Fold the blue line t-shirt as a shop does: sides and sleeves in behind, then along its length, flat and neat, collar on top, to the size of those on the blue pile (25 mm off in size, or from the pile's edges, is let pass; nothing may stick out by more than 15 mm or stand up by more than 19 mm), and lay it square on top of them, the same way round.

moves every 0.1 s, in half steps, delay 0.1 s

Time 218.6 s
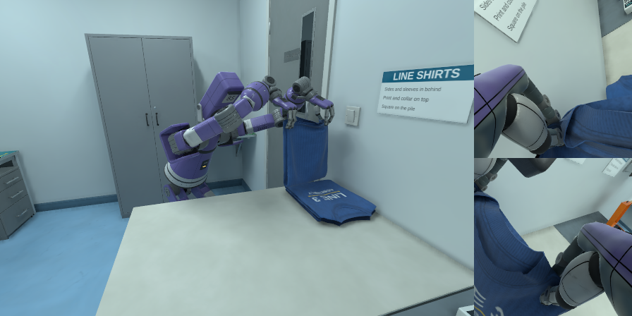C518 R561548508511599495565489425003t514533626i522551626m503551626r487548622e490535482 L608548521526597505435514575001t516467625i521450625m503451626r488452622e566550594

hold
hold
hold
hold
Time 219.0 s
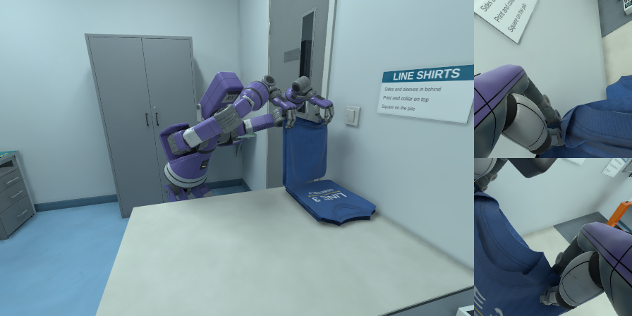C518 R560548508511599495565489425003t514533626i522551626m503551626r487548622e489535482 L607548520526597505435514575001t516467625i521450625m503451626r488452622e565550594

hold
hold
hold
hold
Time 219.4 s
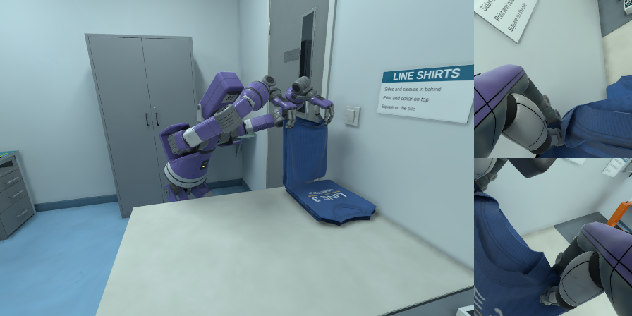C518 R561548508511599495565489425003t514533626i522551626m503551626r487548622e489535482 L607548520526597505435514575001t516467625i521450625m503451626r488452622e565550594

hold
hold
hold
hold
hold
